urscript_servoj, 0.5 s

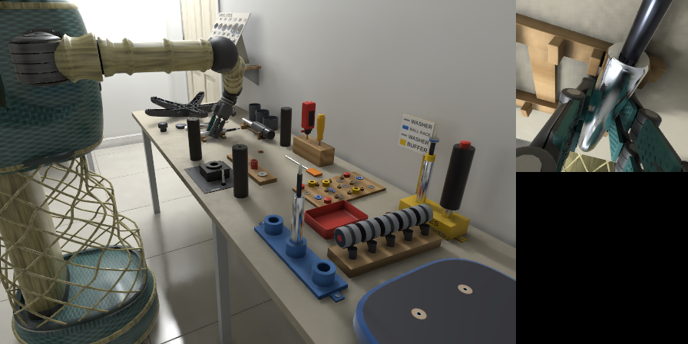R joints 90 -1 64 73 126 80 56, 650 206 31, -50 -6 -87, 11 -99 0, 27. Torso joints 603. Base. Camera 225 -1370 561, 35 84 -42, 92 -39 0
servoj([1.5760, -0.0102, 1.1152, 1.2674, 2.1982, 1.4039, 0.9847])
rq_move(193)
set_torso([0.603])
set_base([0.000, 0.000, 0.0000])

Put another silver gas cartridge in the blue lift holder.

servoj([1.6785, 0.1155, 1.1302, 1.4164, 2.2040, 1.3956, 1.0341])
rq_move(255)
